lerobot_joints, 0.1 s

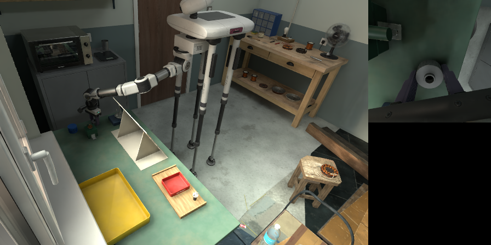R joints -13 83 106 60 88 73 -65, 851 -186 17, -1 0 -100, 29 -96 0, 46. Torso joints 657. Base. Camera 1295 1165 1039, -56 -57 -59, -75 65 9
{"j1.pos": -12.6, "j2.pos": 83.1, "j3.pos": 105.6, "j4.pos": 59.6, "j5.pos": 87.8, "j6.pos": 73.4, "j7.pos": -64.6, "grip.pos": 42, "t1.pos": 656.7, "forward.pos": 0.0, "left.pos": 0.0, "turn_left.pos": 0.0}

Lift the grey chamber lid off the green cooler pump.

{"j1.pos": -12.6, "j2.pos": 83.1, "j3.pos": 105.6, "j4.pos": 59.6, "j5.pos": 87.8, "j6.pos": 73.4, "j7.pos": -64.6, "grip.pos": 55, "t1.pos": 656.7, "forward.pos": -0.1, "left.pos": 0.1, "turn_left.pos": 0.0}
